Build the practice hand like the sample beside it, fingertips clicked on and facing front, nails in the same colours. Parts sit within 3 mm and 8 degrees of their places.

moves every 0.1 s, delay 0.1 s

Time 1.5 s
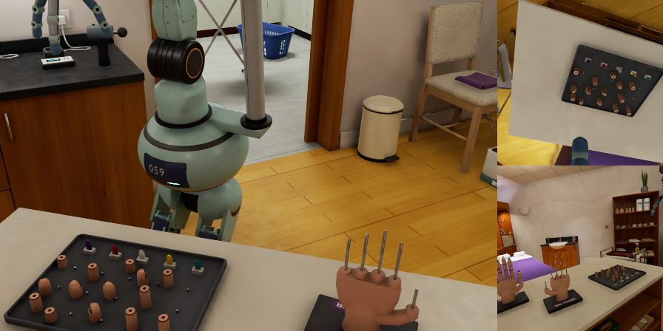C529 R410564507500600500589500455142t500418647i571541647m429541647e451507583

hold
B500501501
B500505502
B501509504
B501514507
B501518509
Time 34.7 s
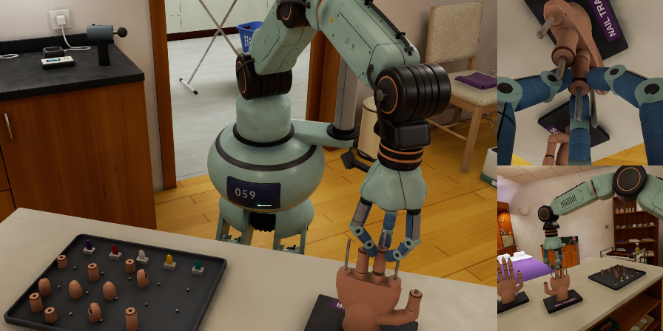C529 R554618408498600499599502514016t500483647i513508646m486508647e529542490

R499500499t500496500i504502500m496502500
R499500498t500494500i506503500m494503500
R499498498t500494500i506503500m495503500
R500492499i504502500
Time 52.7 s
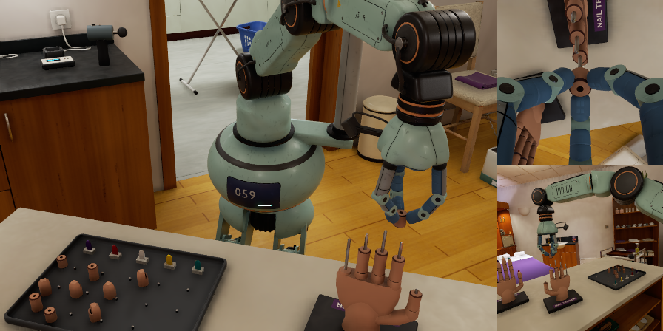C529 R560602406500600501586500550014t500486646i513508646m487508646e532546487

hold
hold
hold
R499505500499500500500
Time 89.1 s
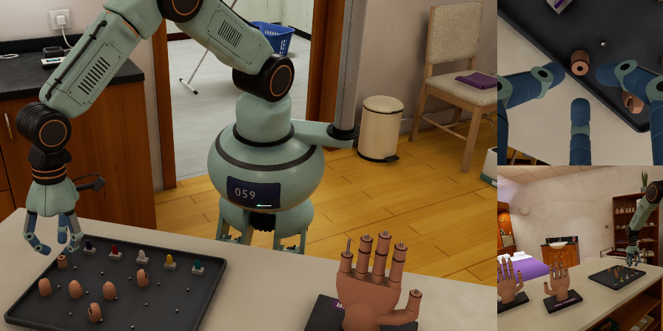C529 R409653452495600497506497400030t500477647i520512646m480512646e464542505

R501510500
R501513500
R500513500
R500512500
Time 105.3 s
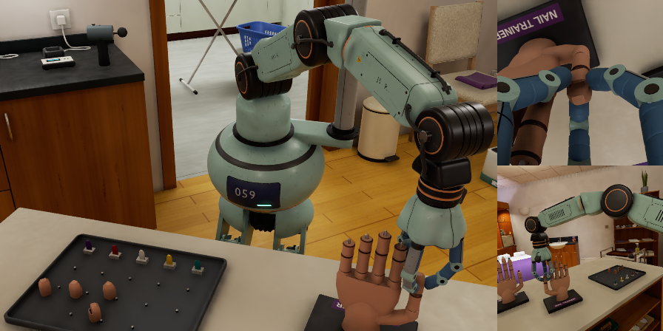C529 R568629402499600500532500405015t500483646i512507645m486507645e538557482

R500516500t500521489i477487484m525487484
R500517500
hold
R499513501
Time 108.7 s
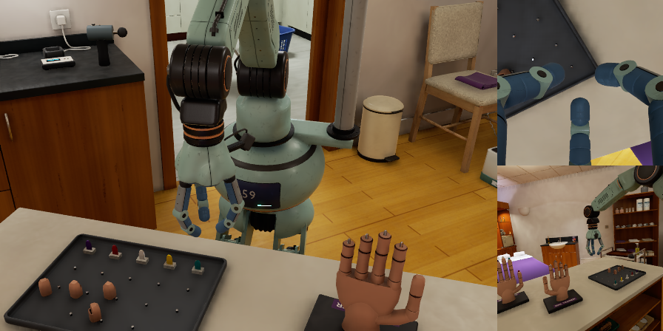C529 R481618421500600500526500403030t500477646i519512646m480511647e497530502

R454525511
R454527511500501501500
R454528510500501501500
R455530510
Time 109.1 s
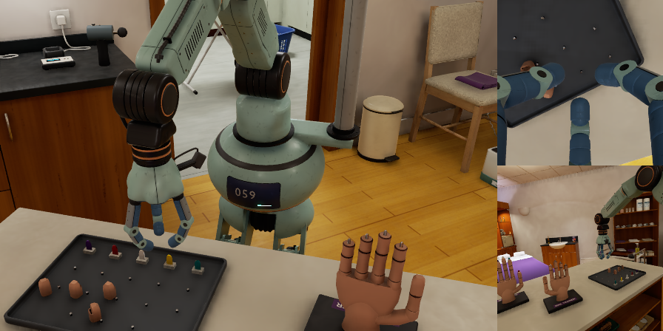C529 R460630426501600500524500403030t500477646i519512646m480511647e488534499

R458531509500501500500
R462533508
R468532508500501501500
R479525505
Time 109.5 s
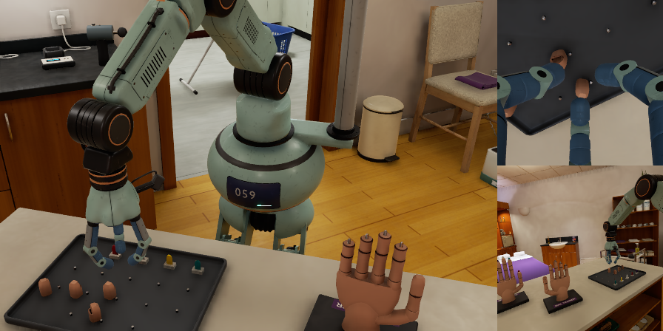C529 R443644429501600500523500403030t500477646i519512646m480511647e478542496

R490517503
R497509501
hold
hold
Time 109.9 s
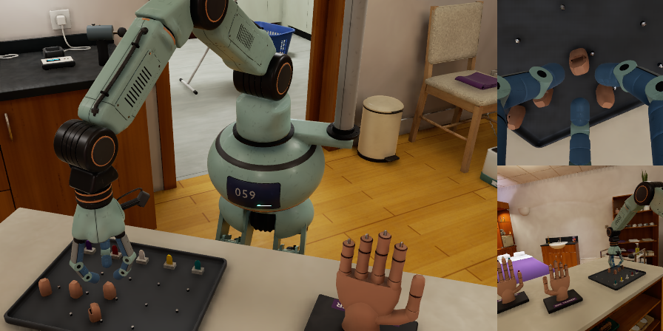C529 R438650430500600500523500403030t500477646i519512646m480511647e476544495

hold
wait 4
R500507501
R500515501500501499500
R500519501
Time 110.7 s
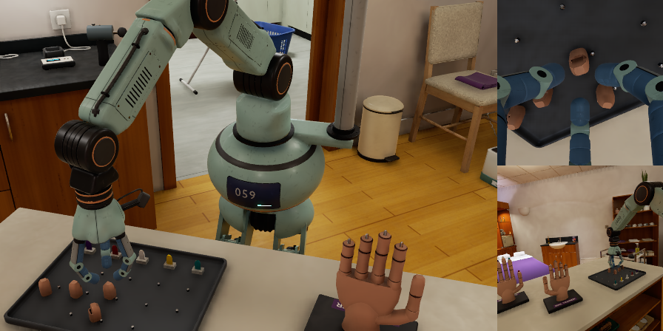C529 R438653431501600500522500402030t500477646i519512646m480511647e476545494

R500519501
R500516500
R500512500
R500506500
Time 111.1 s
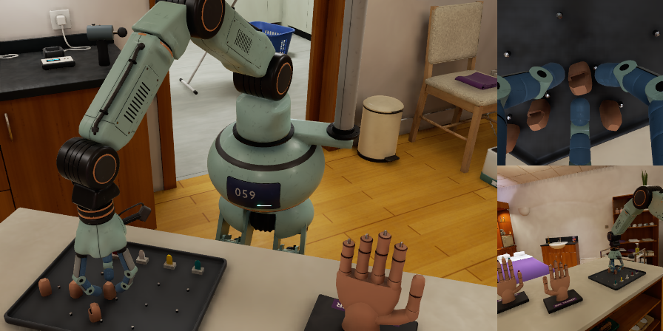C529 R438659431501600500522500402030t500477646i519512646m480511647e474549492

R500502500
hold
hold
Rt500504500i496498500m505497499
Rm505497499
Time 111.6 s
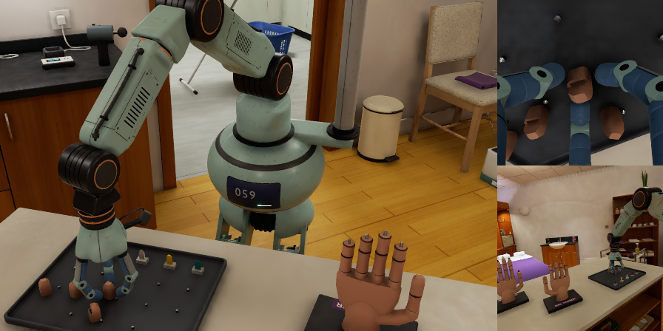C529 R438660431501600500522500402026t500479646i518511646m482510646e474549492

Rt500504500i496498500m505497500
Rt500504500i496497500m504498500
Rt500504500i496497500m504498500
Rt500499500i496497500m499500500
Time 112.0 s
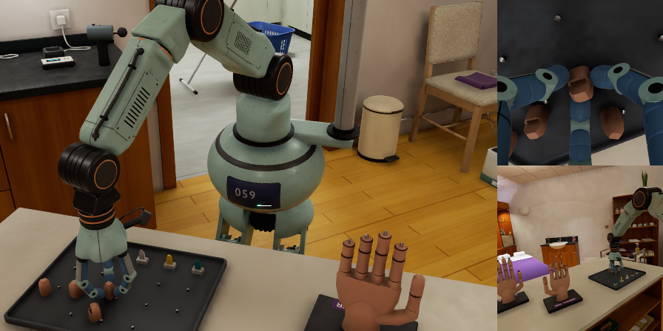C529 R438660431501600500522500402019t500482647i515509647m485509647e474549492

Rt500504498i495497497m506496497
Rt500512494i485492491m516491491
Rt500516492i483490488m520489488
Ri484490490
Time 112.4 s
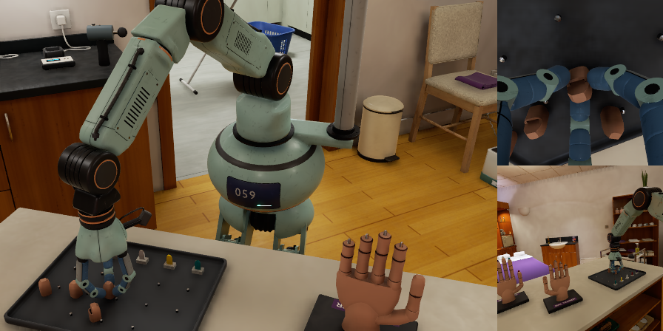C529 R438660431501600500522500402016t500483646i512508645m487508646e474549492

R500499500m518489489
R500493500
R501486500
R507474499
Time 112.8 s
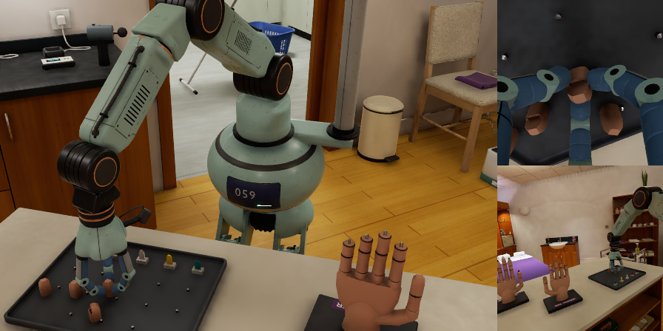C529 R438657431501600500522500402016t500483646i512508645m487508646e475547493

R516465497500499500500
R527461494
R536462491500499500500
R541465490500499500500
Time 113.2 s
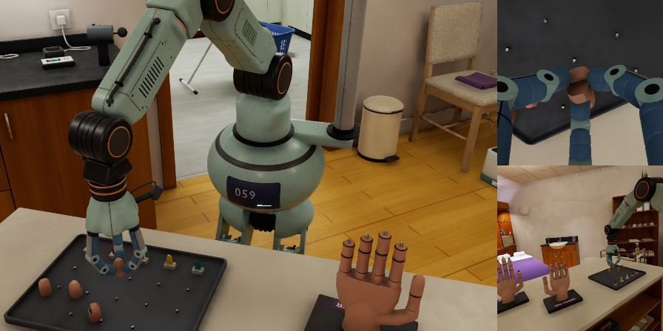C529 R449642428500600500523500403016t500483646i512508645m487508646e483538497

R544468490
R545470490500499499500
R546472490t500515493i484490490m518488488
R547474489500499500500t500518491i482488488m521486486
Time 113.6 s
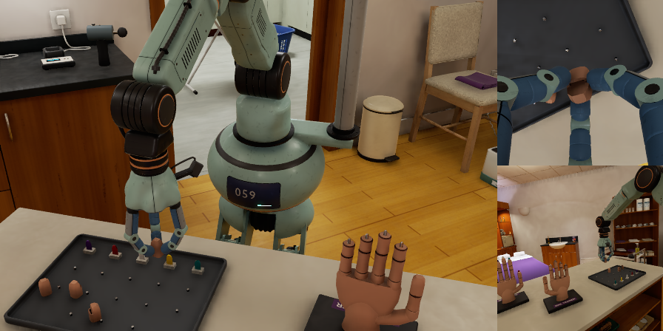C529 R471627424500600499524499403016t500483646i512508645m487508646e493531500

R548476489501499500500i480487487m522485485
R549477489t500519490
R549478489500499499500i480487486m522485484
R549478489500498499500t500521489i479486485m524485483
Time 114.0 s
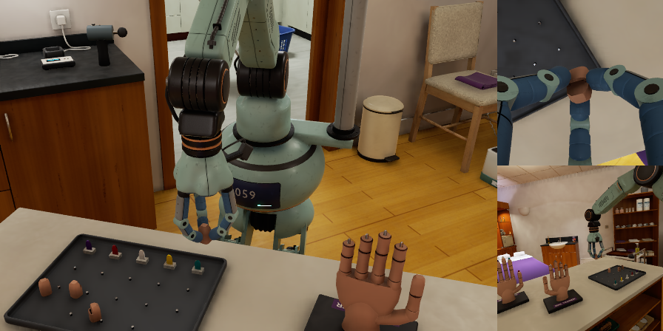C529 R490618420500600500525500403015t500483646i512507645m487507646e502529501

R550480489
R551481489500499500500
R550482489500499500500m523484483
R551482489
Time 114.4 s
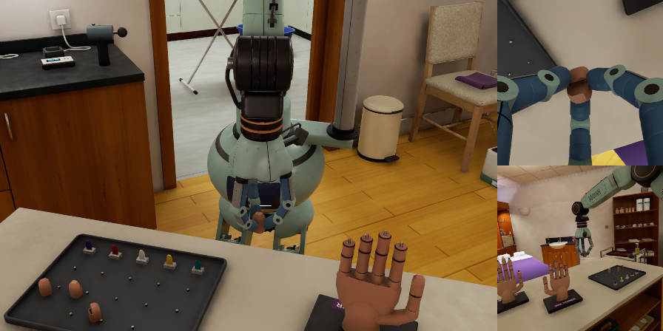C529 R512609415500600500527500404015t500483646i512507645m487507646e510529500

R551483488500499499500
R551486488
R552487488500498499500
R553488489
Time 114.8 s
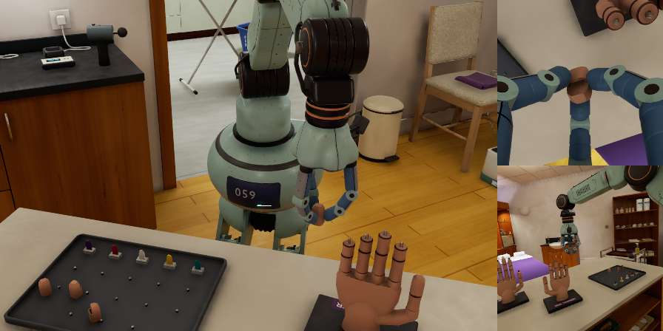C529 R534602411500600500529500404015t500483646i512507645m487507646e519534495

R553490489499499500500
R550496489
R544501490500499500500
R530506493
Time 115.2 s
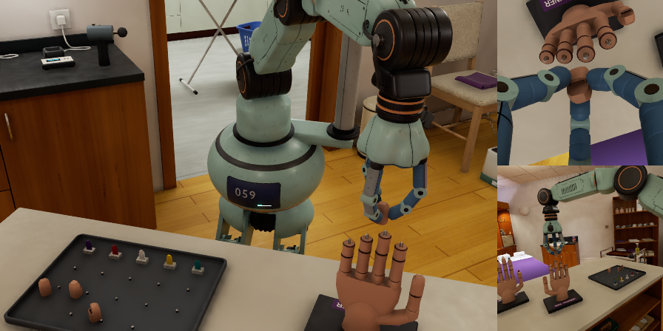C529 R556600406500600500530500405015t500483646i512507645m487507646e530544489

R515509496
R505506499
hold
R500500500500500499500
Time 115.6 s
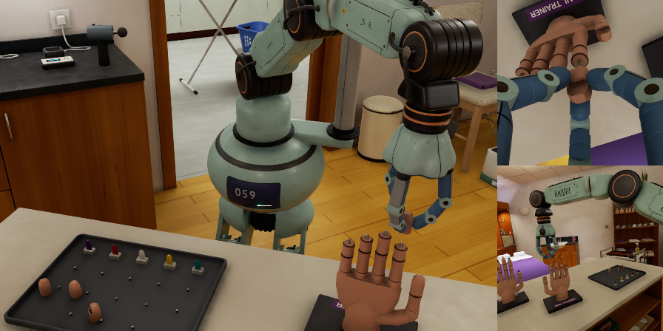C529 R560603405500600500530500405015t500483646i512507645m487507646e533546487

hold
hold
R500503500500499501500
R500506500500499502500m523483483
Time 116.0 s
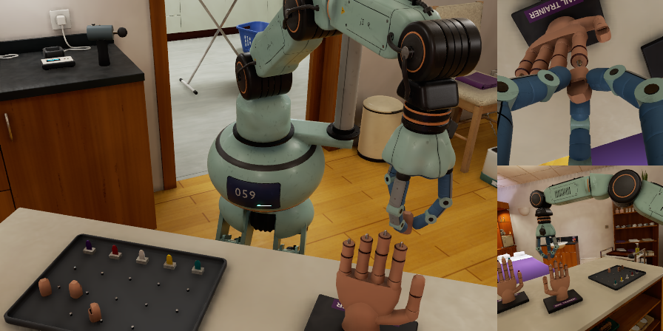C529 R560603405499600500531500405015t500483646i512507645m487507646e532546487

R501509499501499502500
R500510500
R500510500
R500507500
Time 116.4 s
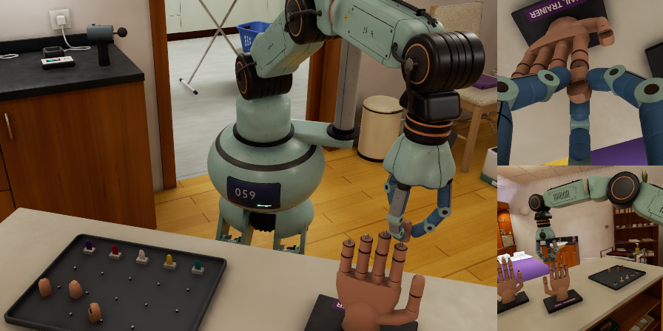C529 R560607405498600501532501405015t500483646i512507645m487507646e533548487

R500504500
hold
hold
R500503500i480486486
R500505500
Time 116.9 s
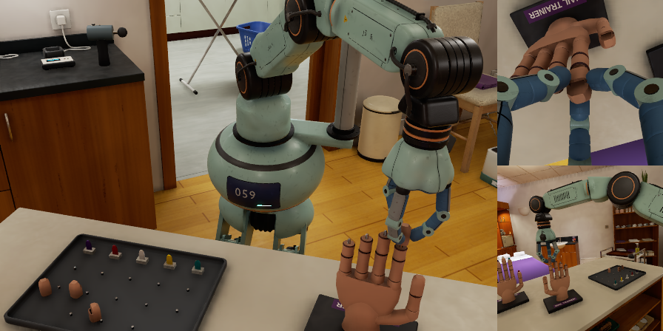C529 R560608405498600501532501405015t500483646i512507645m487507646e533548487

R500508500
R500511500
R500513500
R500515500
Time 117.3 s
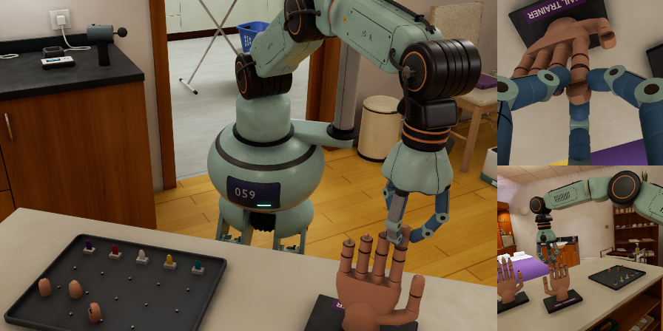C529 R560609405498600500532501405015t500482646i511507644m487507645e533547487

R501516500i478487485m525487483
R501517500
R500515500
R500513500
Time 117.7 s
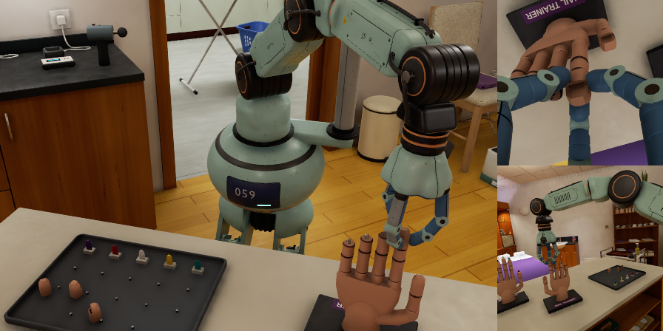C529 R560610405498600500531500405015t500483646i511507644m487507645e533547487

R500507500
R500501500
R500500500
hold
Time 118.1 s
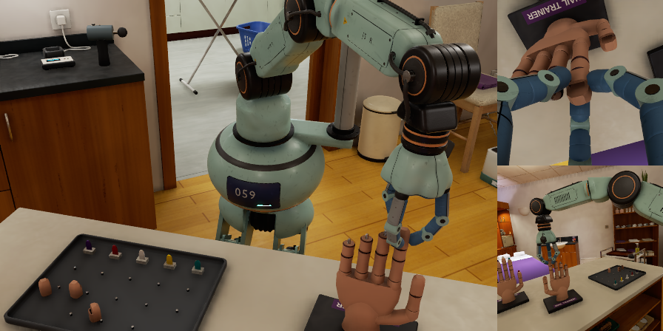C529 R560610405498600501531501405015t500483646i511508645m487508645e533548487

hold
Rt500510495i488492493m513492493
R500499499t500499500i500499500m500499500
R500493499t500498500i502501500m498501500
R498485500499499500500t500497500i503502500m497502500
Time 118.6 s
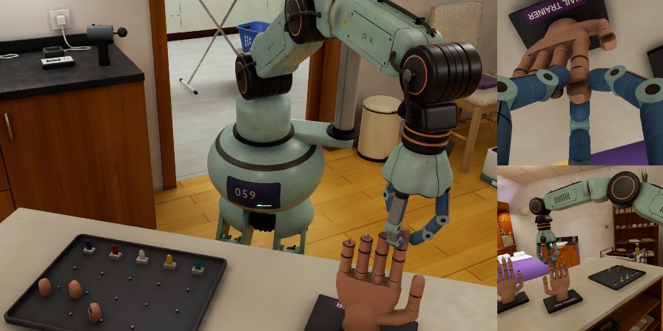C529 R560609405498600501531502405019t500480646i513508646m485508646e533548486

R491475501499497500500
R481471502500495500500i503502500m497502500
R466477503501492500500t500499500i504502500m497502500
R453486504501489500500t500499501i504501501m497502501
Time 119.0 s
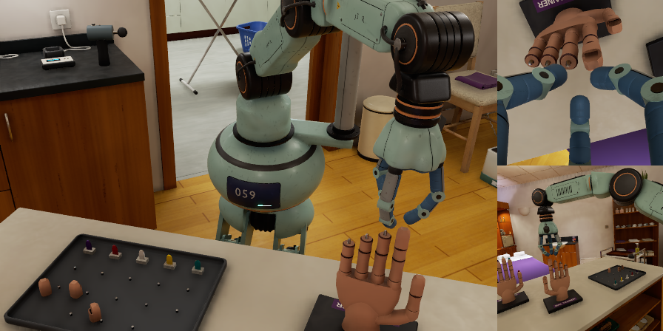C529 R552598406498600500539501408025t500479646i516510645m482510646e529544489

R445496506500487500500t500498501i503501501
R443503506500487500500
R445508506500487500500t500499500i501501501
R445512505501487500500
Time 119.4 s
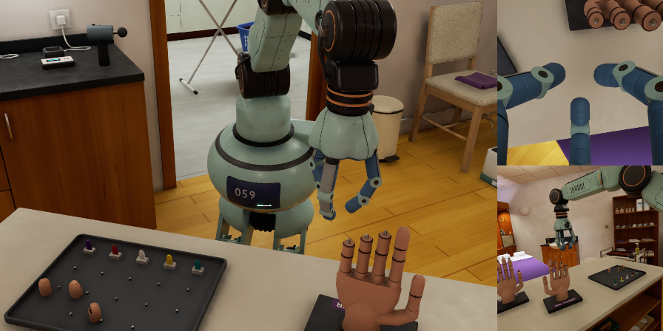C529 R525599408499600500558501419029t500477647i519511646m481511647e517535494

R445515505501487500500
R446516505500487500500
R446518506500487500500
R447519506500487501500
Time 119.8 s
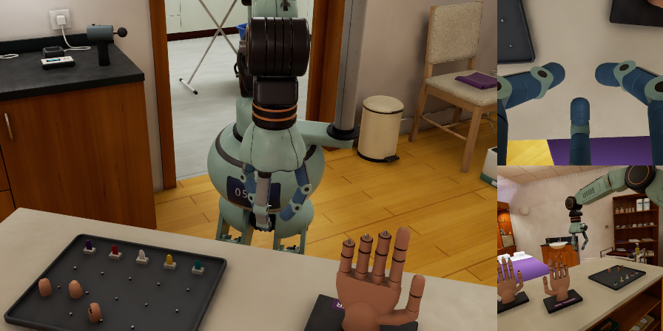C529 R504606410500600500571501430030t500477647i520512647m481511647e507533496

R448520505500487501500
R449521505500488500500
R449523505500488500500
R448525505500487500500
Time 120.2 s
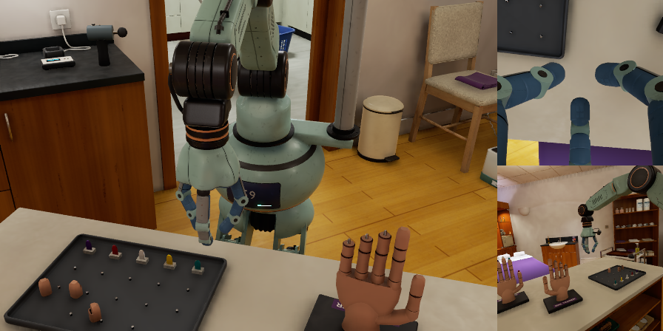C529 R482615412500600500583500444030t500477647i520512647m481511647e498535495

R450525505500487500500
R451526505500487501500
R451527505500487501500
R452529505500487500500
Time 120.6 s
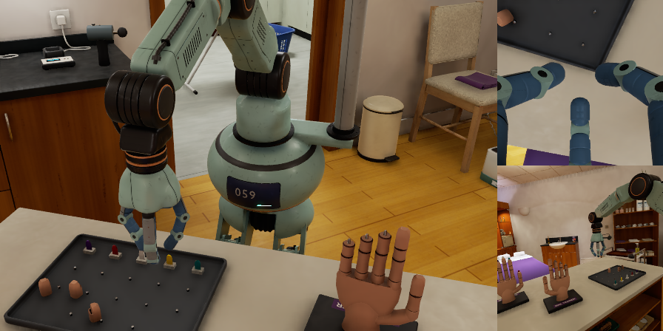C529 R460626414500600501592500462030t500477647i520512647m481511647e488541492

R454531505500487500500
R455534504499487500500
R460535504499488500500
R467535504500490501500
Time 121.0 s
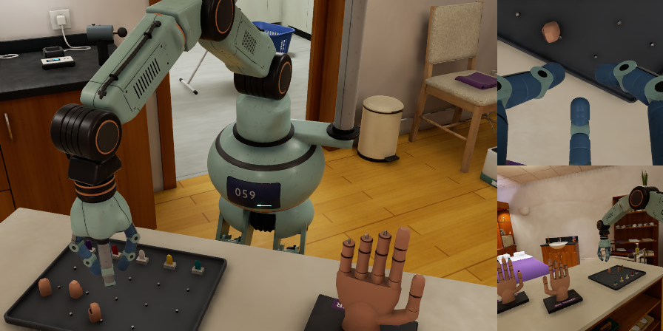C529 R441641416501600501598499480030t500477647i520512647m481511647e477551489

R480528502500493501500
R491520501
R497510500
hold
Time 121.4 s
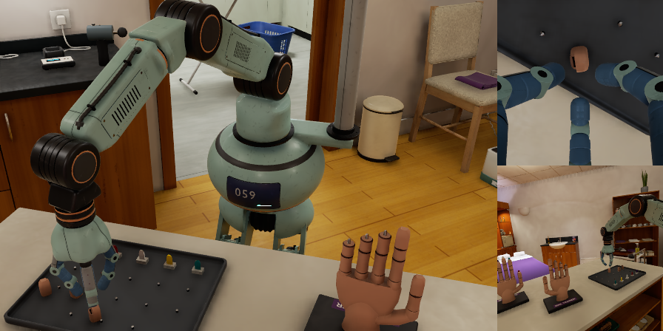C529 R435650416500600501599500487030t500477647i520512647m481511647e474556487

hold
hold
R500507501
R500515501500499500500
R500519501
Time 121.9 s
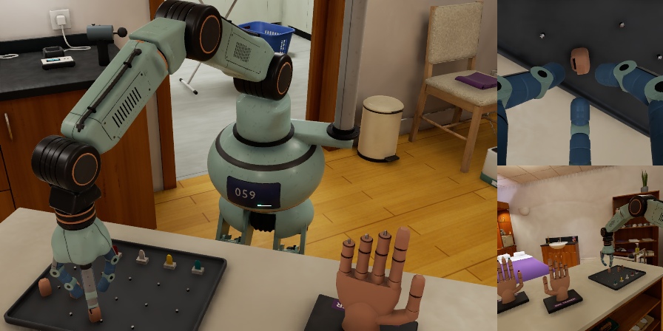C529 R435652417500600501599500487030t500477647i520512647m481511647e473557487

R500519501
R500516500
R500512500
R501507500
